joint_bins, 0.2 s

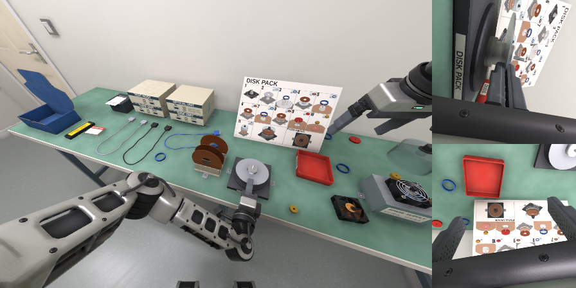R joints 97 82 -78 121 -90 92 -141, 395 -350 307, 30 0 -96, 0 100 0, 110. L joints 51 -6 -125 83 -35 -91 28, 390 -126 55, 95 -31 -8, 8 -3 100, 1. Torso joints 464. Base. Head 0 46. Camera 121 0 537, 70 0 -72, 0 -100 0

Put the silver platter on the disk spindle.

128 128 128 128 128 128 128 255 126 127 127 124 127 129 130 1 128 128 128 128 128 128
